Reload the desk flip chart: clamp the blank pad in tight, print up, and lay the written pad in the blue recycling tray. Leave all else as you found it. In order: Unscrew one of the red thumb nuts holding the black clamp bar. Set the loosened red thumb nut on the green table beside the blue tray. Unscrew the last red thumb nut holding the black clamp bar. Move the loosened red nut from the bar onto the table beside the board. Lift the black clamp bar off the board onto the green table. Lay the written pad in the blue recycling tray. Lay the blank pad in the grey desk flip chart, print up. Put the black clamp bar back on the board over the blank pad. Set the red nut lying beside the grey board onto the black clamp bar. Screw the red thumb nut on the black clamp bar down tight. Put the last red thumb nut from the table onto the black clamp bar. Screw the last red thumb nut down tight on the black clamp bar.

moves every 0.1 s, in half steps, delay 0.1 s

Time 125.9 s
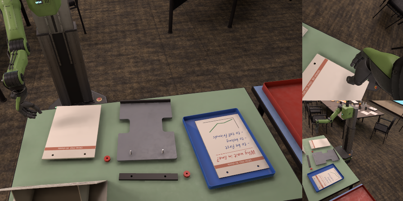C545 R352750478562579499421562502035t515522624i521572625m504572625r488572622e323702550

R500540500e500542500
R500542500e500542500
R500542500e500542500
R500536500e500542500
R500524500e500536500
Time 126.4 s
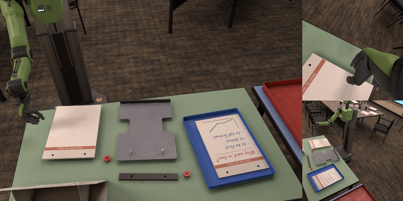C545 R352762478562579499421562502035t515522624i521572625m504572625r488572622e323713550

hold
hold
hold
R501502502
hold
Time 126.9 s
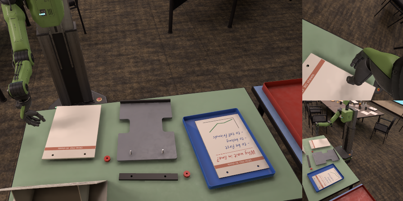C545 R352764478562579499422562502035t515522624i521572625m504572625r488572622e323718550

R502504499
R504516500
R510530503
R513548506499502498500
R515558505499502498500
